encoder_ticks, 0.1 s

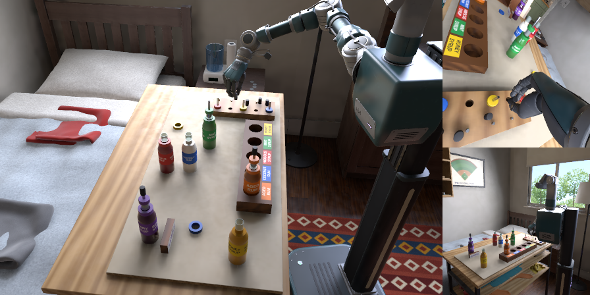R joints 61 97 -86 85 137 -51 -80, 384 -517 105, 0 0 -100, 73 69 0, 8, tips 15 35 124, 24 59 125, 7 57 125, -9 40 60, -21 40 55. Torso joints 719. Base. Camera 630 845 934, -11 -77 -63, -99 13 2
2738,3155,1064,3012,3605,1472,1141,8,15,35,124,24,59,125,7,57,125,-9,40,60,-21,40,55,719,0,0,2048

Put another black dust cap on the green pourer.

2746,3158,1127,3099,3509,1487,1293,0,15,42,122,23,55,124,6,53,123,-10,41,57,-21,40,53,719,0,0,2048
